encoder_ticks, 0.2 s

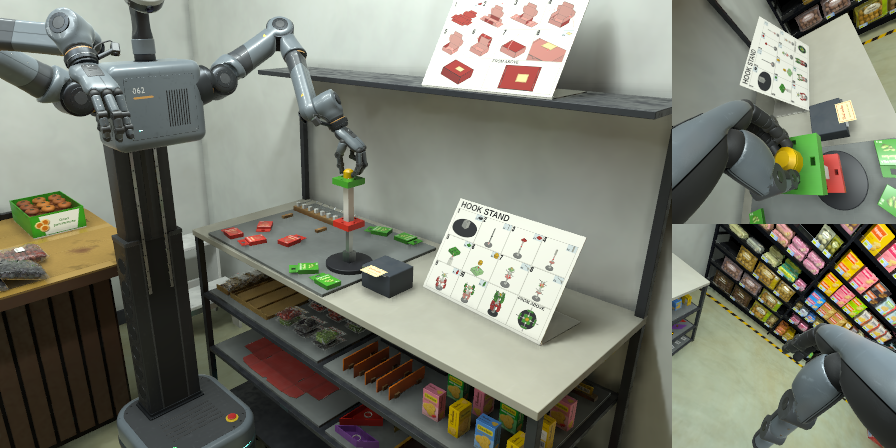R joints 1 122 16 124 100 -57 46, 524 -303 590, 0 0 -100, 100 0 0, 96, tips 17 -13 122, 29 106 123, 6 107 125, -18 107 121. L joints 19 123 -53 132 58 -34 80, 437 452 341, -13 -7 -99, -90 -42 15, 25, tips 17 -26 123, 25 -67 124, 6 -67 124, -13 -40 60. Torso joints 925. Base. Camera 1685 -734 806, -69 63 -35, 67 74 -1
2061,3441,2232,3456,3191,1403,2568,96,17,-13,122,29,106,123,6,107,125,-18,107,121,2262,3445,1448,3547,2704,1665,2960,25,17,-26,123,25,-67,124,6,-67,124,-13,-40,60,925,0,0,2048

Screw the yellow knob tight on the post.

2063,3438,2231,3457,3190,1402,2568,96,17,-13,122,29,106,124,6,107,125,-18,107,121,2236,3467,1466,3523,2847,1799,2636,10,20,-49,116,24,-54,121,6,-55,120,-13,-41,58,925,0,0,2048
